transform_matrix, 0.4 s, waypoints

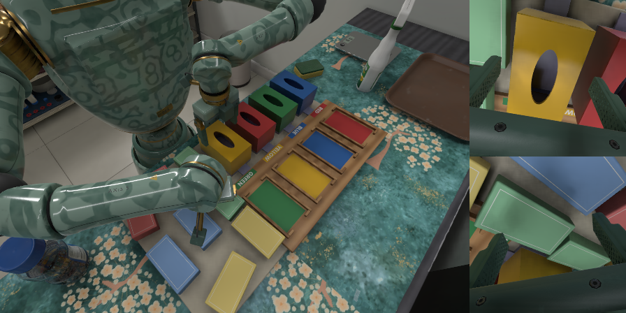R 488 -101 86, -25 18 -95, -60 -80 0, 95. L 370 45 118, 0 0 -100, 0 100 0, 99. Base. Camera 701 -209 609, -41 38 -83, 71 71 -2
right matrix: 0.764 -0.596 -0.247 0.488 -0.569 -0.803 0.178 -0.101 -0.305 0.005 -0.952 0.086; gripper: 0.095
left matrix: -1.000 -0.002 -0.004 0.370 -0.002 1.000 -0.002 0.045 0.004 -0.002 -1.000 0.118; gripper: 0.099
base: 0.000 0.000 0.000

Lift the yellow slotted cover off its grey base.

right matrix: 0.766 -0.593 -0.247 0.488 -0.566 -0.805 0.177 -0.101 -0.304 0.005 -0.953 0.087
left matrix: -1.000 0.007 -0.006 0.387 0.007 1.000 -0.006 0.045 0.006 -0.006 -1.000 0.085
base: 0.000 0.000 0.001
